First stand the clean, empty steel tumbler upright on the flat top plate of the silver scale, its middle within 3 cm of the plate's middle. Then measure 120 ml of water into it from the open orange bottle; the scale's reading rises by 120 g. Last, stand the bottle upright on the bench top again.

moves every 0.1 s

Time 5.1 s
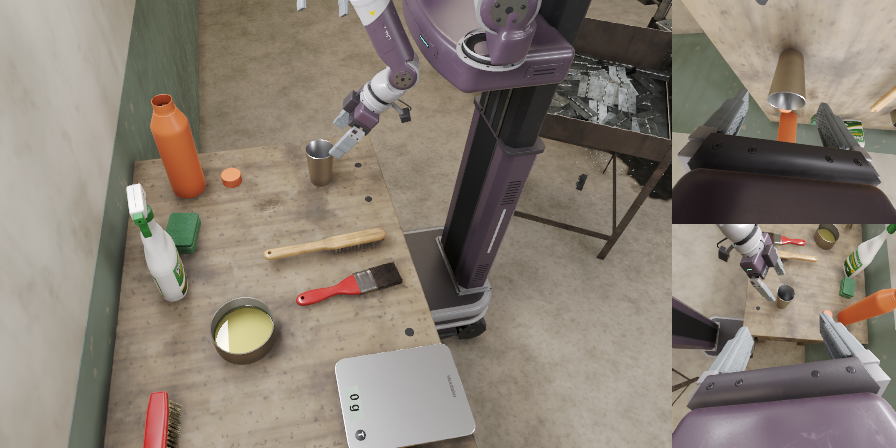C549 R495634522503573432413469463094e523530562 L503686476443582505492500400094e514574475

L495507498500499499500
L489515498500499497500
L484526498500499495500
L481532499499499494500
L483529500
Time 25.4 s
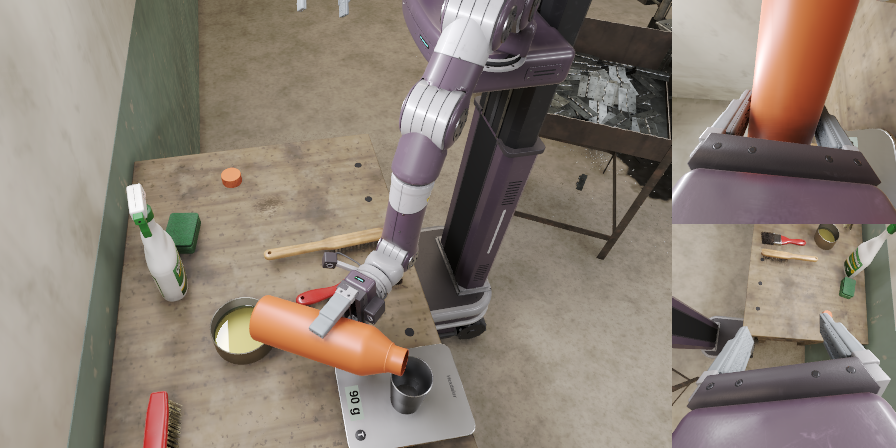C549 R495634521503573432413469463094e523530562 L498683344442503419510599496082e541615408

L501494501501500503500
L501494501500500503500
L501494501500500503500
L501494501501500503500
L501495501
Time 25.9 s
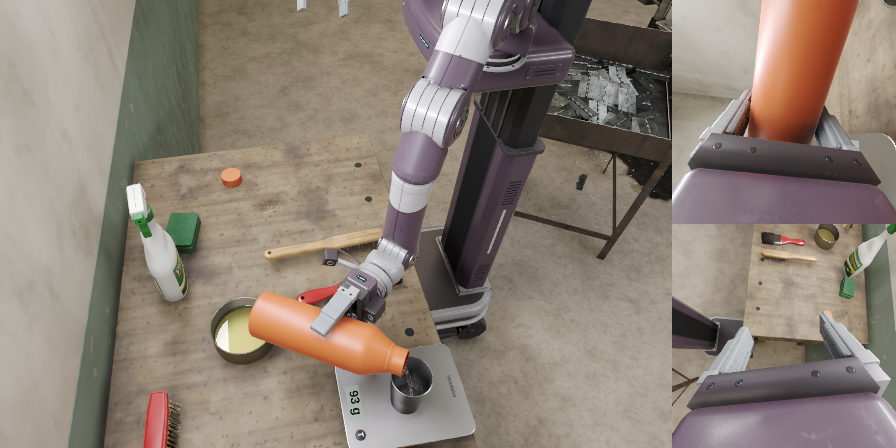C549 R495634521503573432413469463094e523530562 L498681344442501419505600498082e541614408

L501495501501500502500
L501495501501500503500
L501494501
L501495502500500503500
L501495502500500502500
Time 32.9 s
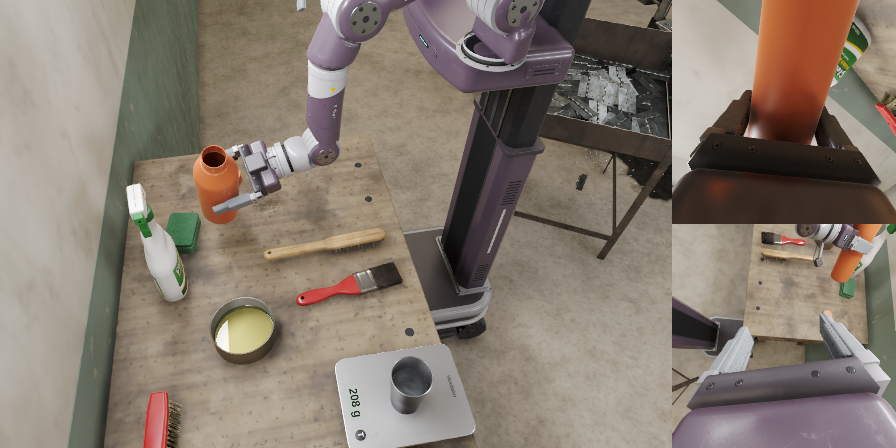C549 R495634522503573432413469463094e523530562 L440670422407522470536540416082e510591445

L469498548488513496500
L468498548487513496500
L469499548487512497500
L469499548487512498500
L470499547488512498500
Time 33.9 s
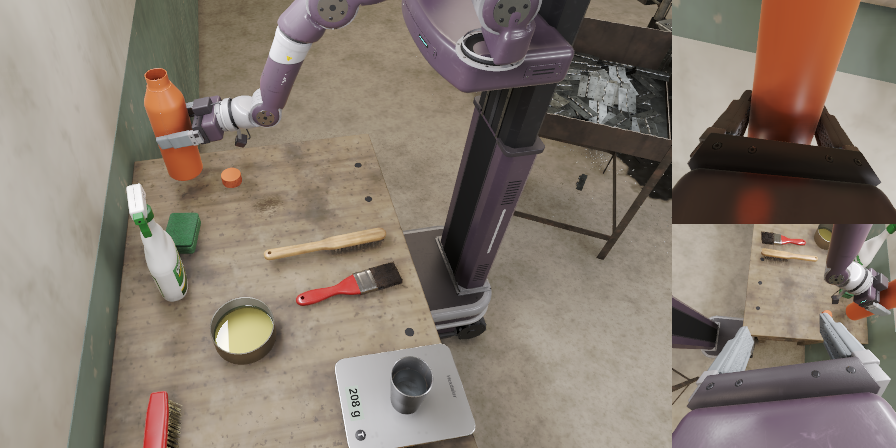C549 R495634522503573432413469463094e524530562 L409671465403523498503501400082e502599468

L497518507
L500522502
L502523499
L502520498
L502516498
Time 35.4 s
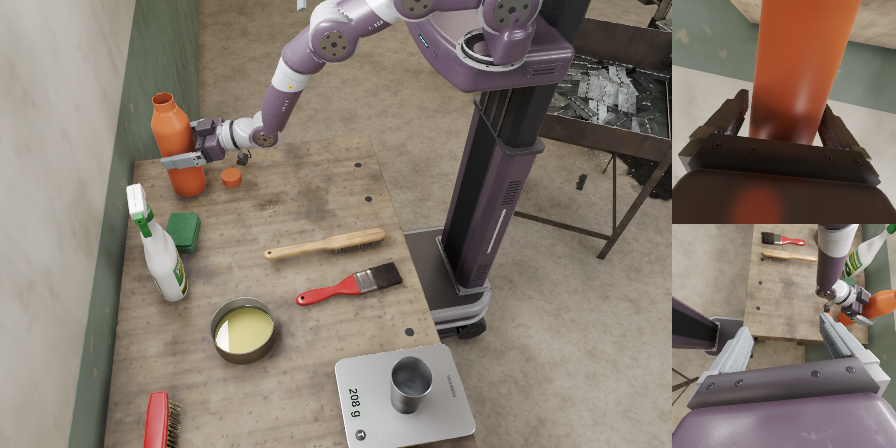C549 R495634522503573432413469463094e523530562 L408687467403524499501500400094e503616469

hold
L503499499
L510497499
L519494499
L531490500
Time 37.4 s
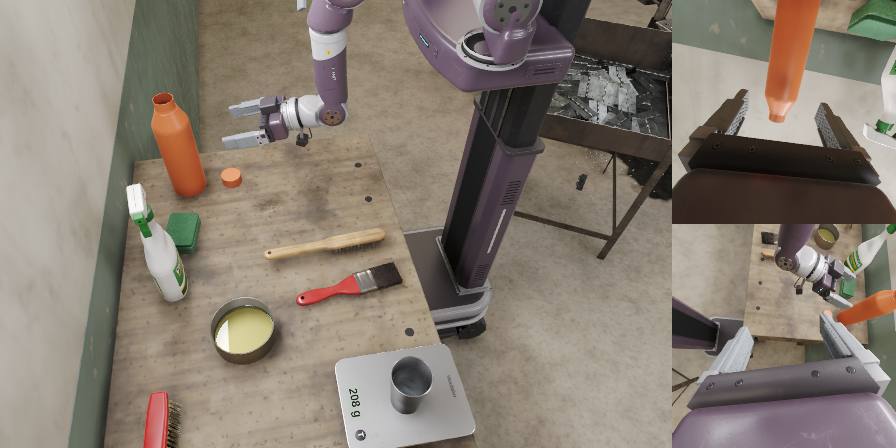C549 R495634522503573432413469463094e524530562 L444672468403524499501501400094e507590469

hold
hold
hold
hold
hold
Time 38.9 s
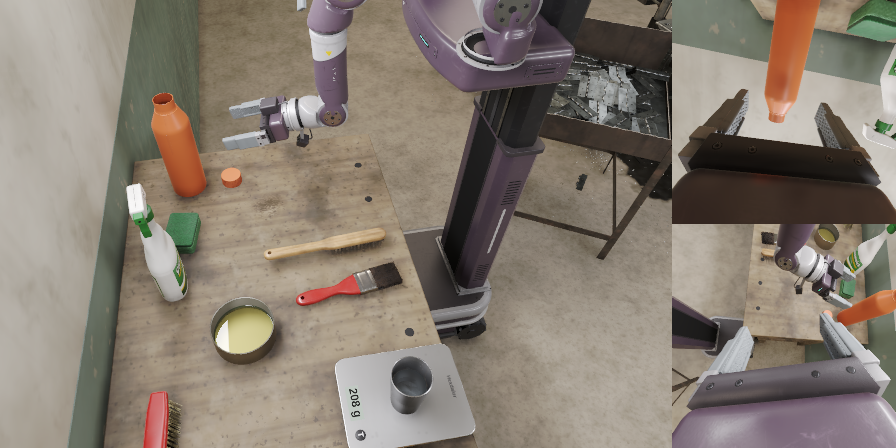C549 R495634522503573432413469463094e524530562 L444672468403524499501501400094e507590468

done
